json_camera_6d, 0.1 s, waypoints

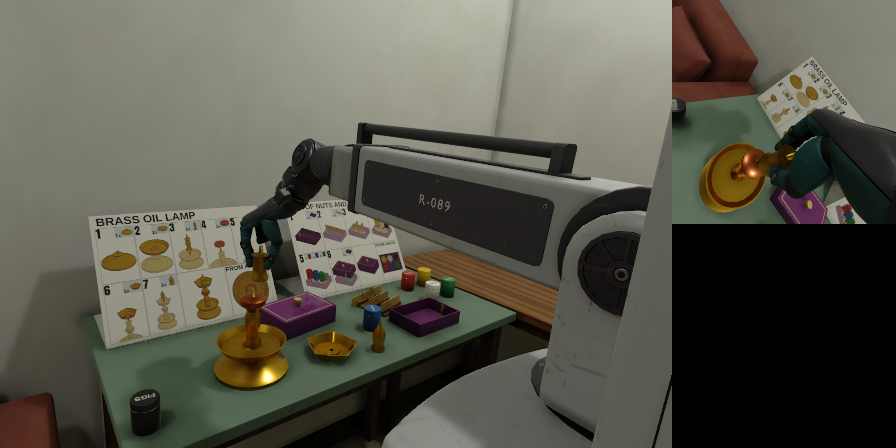R -150 73 807, -4 97 22, -90 -13 42, 21, tips 15 29 122, 24 64 123, 7 65 123, -8 28 64, -17 31 56. Base. Camera 493, 6 -97 -22
{"arm": {"position": [-0.150, 0.073, 0.807], "rotation": [-0.439, 0.183, -0.880, -0.897, -0.135, 0.420], "gripper": 0.021, "thumb": [0.015, 0.029, 0.122], "index": [0.024, 0.064, 0.123], "middle": [0.007, 0.065, 0.123], "ring": [-0.008, 0.028, 0.064], "little": [-0.017, 0.031, 0.056]}, "base": [0.000, 0.000, 0.000]}

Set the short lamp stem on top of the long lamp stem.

{"arm": {"position": [-0.162, 0.078, 0.801], "rotation": [-0.413, 0.189, -0.891, -0.910, -0.131, 0.394], "gripper": 0.006, "thumb": [0.016, 0.042, 0.117], "index": [0.023, 0.059, 0.122], "middle": [0.006, 0.058, 0.120], "ring": [-0.008, 0.028, 0.063], "little": [-0.016, 0.030, 0.058]}, "base": [0.000, 0.000, 0.000]}
